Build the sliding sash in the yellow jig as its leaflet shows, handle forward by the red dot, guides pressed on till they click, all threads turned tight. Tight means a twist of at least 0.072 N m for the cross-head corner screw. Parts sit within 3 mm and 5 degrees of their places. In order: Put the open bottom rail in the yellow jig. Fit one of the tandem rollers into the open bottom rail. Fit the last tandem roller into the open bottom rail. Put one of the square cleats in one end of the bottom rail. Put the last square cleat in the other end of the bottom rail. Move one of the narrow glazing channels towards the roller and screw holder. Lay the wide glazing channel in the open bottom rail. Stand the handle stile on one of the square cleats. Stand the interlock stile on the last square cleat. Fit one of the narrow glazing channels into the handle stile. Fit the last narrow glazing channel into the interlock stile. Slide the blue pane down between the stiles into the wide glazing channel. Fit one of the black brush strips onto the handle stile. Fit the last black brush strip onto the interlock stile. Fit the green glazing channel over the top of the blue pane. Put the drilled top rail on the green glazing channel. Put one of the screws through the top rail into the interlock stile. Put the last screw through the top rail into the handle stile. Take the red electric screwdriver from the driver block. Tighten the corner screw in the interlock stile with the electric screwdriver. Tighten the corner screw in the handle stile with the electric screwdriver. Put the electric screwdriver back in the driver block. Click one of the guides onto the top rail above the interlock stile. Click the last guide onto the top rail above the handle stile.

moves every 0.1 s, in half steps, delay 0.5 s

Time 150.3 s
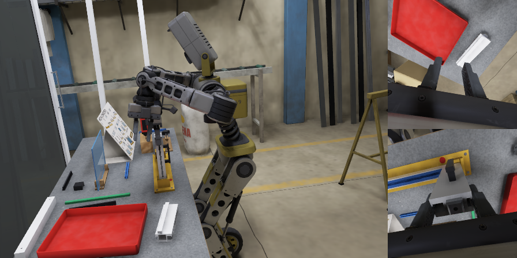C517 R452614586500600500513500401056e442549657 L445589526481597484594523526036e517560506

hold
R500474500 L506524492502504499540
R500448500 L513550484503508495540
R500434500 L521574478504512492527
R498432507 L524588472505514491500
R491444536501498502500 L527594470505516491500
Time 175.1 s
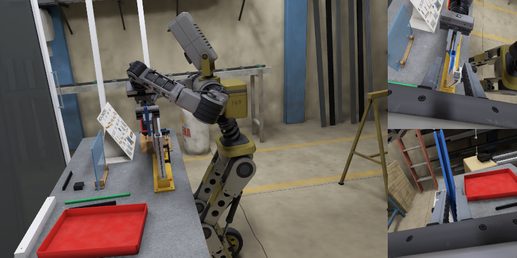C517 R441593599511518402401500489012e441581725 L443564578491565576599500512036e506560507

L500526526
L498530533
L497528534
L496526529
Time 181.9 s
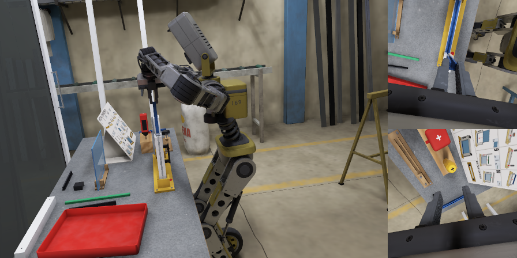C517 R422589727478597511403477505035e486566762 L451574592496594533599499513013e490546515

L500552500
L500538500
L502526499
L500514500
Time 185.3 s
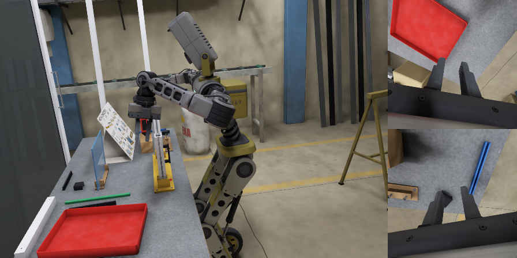C517 R419639776499600506454494588029e489571763 L445589526481597485594523527026e516564505

R496530529497518500500
R497516515
hold
hold
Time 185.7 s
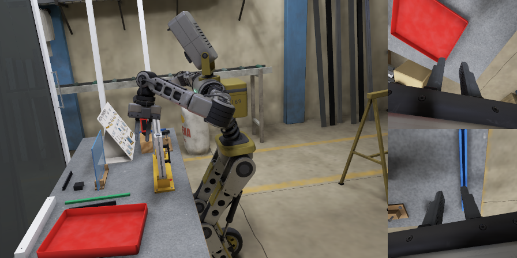C517 R418652789500600501478499598029e480574760 L445589526481597484594523526026e515563505

hold
R501514502501502502500
R503528503
R501534502
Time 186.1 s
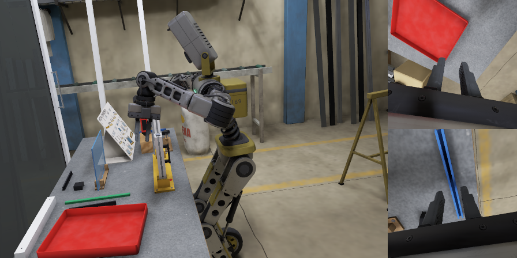C517 R417656793500600500486500599029e475577757 L445589526481597484594523526026e515563505

R500532500
R500530500
R502526499
R500516500
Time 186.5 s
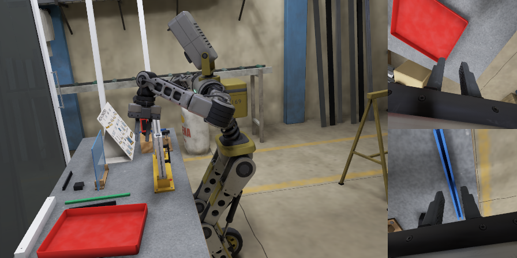C517 R417659793500600501487499599029e474578757 L445589526481597484594523526026e515563505

hold
hold
R500500500500500500470
hold
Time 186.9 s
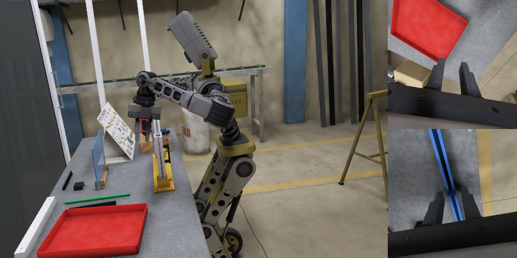C517 R417666793500600500487500599029e472582755 L445589526481597484594523526026e515563505

R500500500
hold
hold
hold
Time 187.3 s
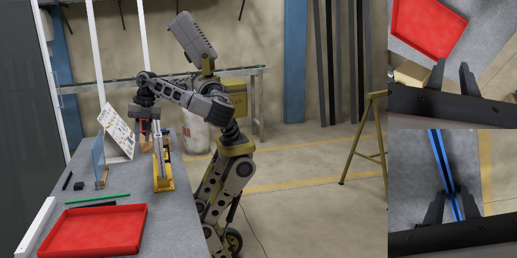C517 R417666793500600500487500599013e472582755 L445589526481597484594523526026e515563505

R500474500
R500448497 L500500503500502500510
R503428487497492503500 L500496510500510500500
R502418475495484504500 L501490520497520500500
R502410462495478507500 L503484529496528498500
R503406451494472508500 L502482534495534497500
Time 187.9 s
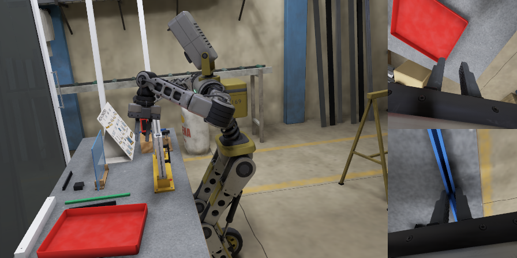C517 R417664793500600501487499599012e473581756 L445589526481597484594523526026e515563505

R505404447494470508500 L502482537493538498500
R502406446494470508500 L503482539493538498500
R502406446494468508500 L503482539495538497500
R504404445494468508500 L502482537495538497500
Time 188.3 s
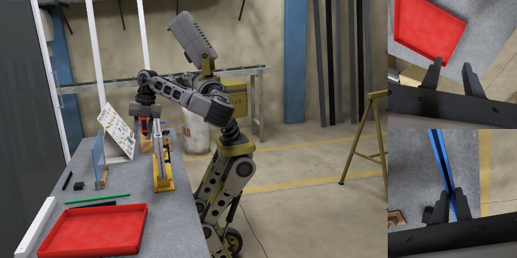C517 R418647788496600498477501597012e483573761 L445587530480597485597522513036e514563505

R504404445494468508500 L502482537493538498500
R504406445492468509500 L503482539494538499500
R504406445492470509500 L502482540494536499500
R504406445494470508500 L502482540494538499500
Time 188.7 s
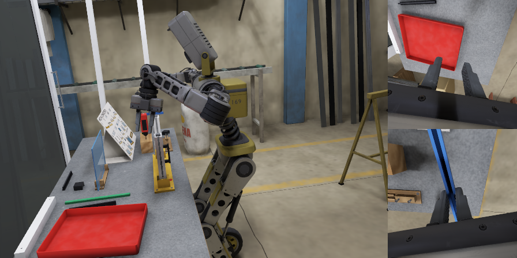C517 R418626776491599493455502589012e494569764 L446583538477596486597520484036e510560506

R504408442494468508500 L502482537493538501500
R505412437492466506500 L502482537493538501500e487480506
R507424424491466508500 L502482537496538501500
R509438410491466508500 L502482540496536501500
